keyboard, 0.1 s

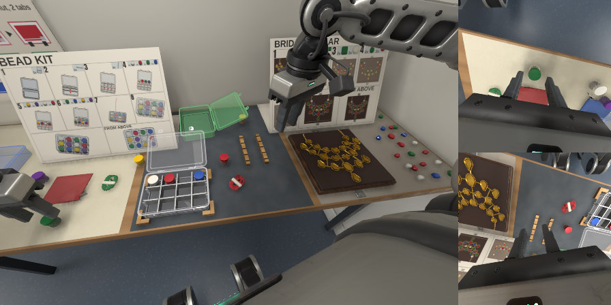R 135 256 318, 0 100 0, -82 0 -57, 31. L -424 375 147, 0 100 0, -99 0 -14, 46. Base. Head -23 49. Camera 428, 0 75 66, 100 0 0

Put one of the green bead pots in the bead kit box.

L> f3
